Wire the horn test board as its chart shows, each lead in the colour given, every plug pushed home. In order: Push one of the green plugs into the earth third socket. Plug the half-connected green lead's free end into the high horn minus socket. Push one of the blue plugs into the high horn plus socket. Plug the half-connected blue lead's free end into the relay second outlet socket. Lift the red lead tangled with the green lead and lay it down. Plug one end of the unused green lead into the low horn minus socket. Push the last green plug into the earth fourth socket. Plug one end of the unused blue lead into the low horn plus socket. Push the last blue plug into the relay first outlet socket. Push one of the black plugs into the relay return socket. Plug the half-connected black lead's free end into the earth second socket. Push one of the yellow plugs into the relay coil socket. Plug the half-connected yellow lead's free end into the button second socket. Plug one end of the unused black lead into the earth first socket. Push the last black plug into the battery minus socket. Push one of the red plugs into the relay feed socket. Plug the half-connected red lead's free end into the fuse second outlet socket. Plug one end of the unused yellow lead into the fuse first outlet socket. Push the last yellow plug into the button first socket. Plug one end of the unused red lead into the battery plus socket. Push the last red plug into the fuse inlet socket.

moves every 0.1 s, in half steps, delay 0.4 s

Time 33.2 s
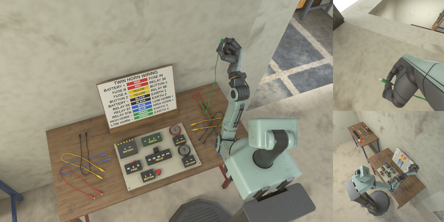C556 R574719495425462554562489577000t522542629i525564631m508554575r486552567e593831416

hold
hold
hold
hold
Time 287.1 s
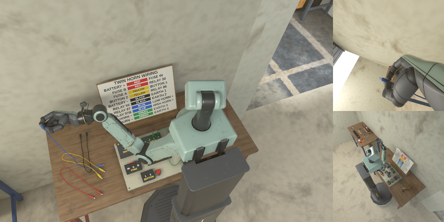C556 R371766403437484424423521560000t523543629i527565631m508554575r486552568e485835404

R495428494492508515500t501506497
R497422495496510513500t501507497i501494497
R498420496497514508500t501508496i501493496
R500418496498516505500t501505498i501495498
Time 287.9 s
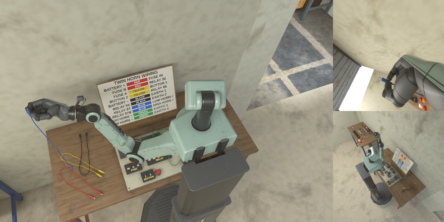C556 R368732401433463435428512568000t523543628i525565631m508554575r486552567e470825403

R506424495508520494500
R512438489513518486500
R517452485520514478500i500496498
R524464481525512469500t500506497i500495497
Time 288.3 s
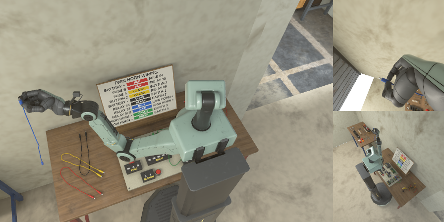C556 R368714401425465445438510578000t523543629i525565631m508554575r486552567e458813400

R527476477529512465500t500507497i501494497
R525484478527510466500t501508496i502493496
R521488480524508467500i502492496
R515492485517506476500t501509496i502491495
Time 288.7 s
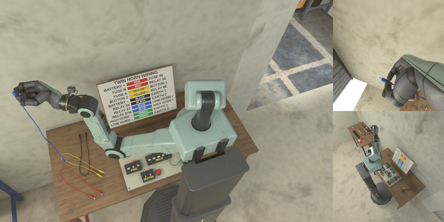C556 R370702399415481451449506586000t523543629i525565631m508554575r486552568e446798397

R509494491510502484500t501510495
Rt500508496i500492495
Rt500505497i499495497r500500499
R500500500502500499500t500504498i500496498
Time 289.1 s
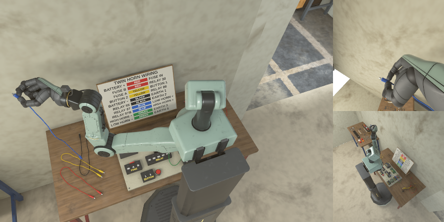C556 R376700394410511457457501590000t523543629i526565631m508554575r486552568e439782391

hold
hold
Rr500500501
hold
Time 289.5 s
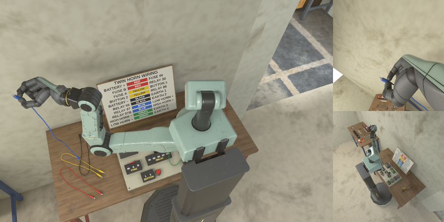C556 R376700394411517458457501590000t523543628i525565631m508554575r486552567e438780391

hold
hold
hold
hold
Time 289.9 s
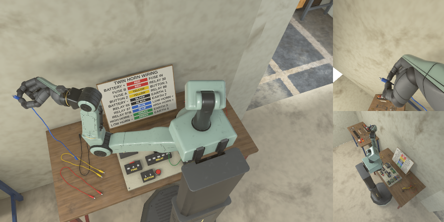C556 R376700394411518458457500590000t523542629i525565631m508554575r486552567e438780391

hold
hold
hold
hold
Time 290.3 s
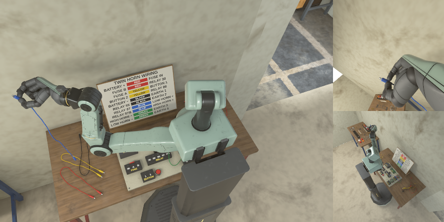C556 R376700394411518458457500590000t523542629i525565631m508554575r486552568e438780391

hold
hold
hold
hold
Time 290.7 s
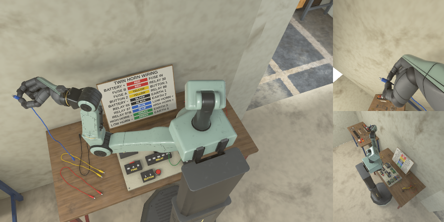C556 R376700394411518458457500590000t523542629i525565631m508554575r486552568e438780391

hold
hold
hold
hold
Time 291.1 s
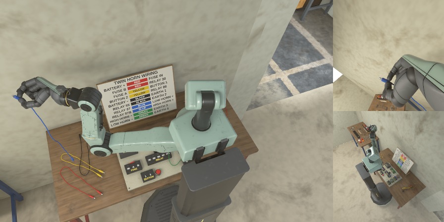C556 R376700394411518458457500590000t523542629i525565631m508554575r486552568e438780391

hold
hold
R506500511497502504500
R509500522496504509500
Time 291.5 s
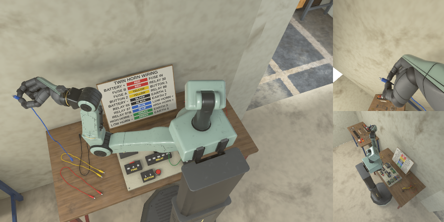C556 R376700394411518458457500590000t523542629i525565631m508554575r486552568e438780391

R513500543494506514500
R518500561492508520500
R524500577489510526500
R528500589487510531500
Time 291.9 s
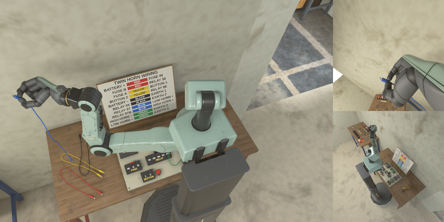C556 R377700395410515459458500591000t523542629i525565631m508554575r486552568e439782392

R531498594489512535500
R532498596489512535500t501506498i501495497
R530500597489512535500t501507497i501494496
R528500594489514535500t501508497i502493496
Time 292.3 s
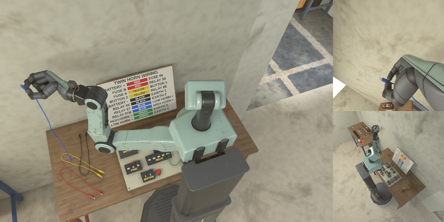C556 R381699409407497464464500593000t523542629i525565631m508554575r486552568e445792404

R526500581492512531500t501509496i502492495
R521500566493510526500i502491495
R514500545496506518500t501510495
R508500528498504513500
